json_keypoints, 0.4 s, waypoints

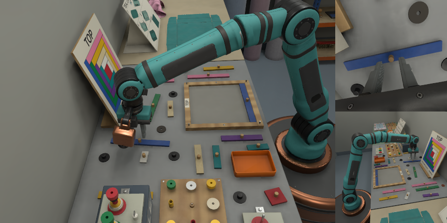R 812 231 50, 0 0 -100, -100 10 0, 30. Camera 638 907 767, 7 -74 -67, -100 -3 -6
{"arm": {"points": [812.2, 231.3, 170.4, 837.1, 228.7, 50.4, 787.2, 233.7, 50.4]}}

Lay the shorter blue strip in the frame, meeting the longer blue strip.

{"arm": {"points": [812.2, 230.9, 142.9, 837.1, 228.3, 22.9, 787.2, 233.3, 22.9]}}
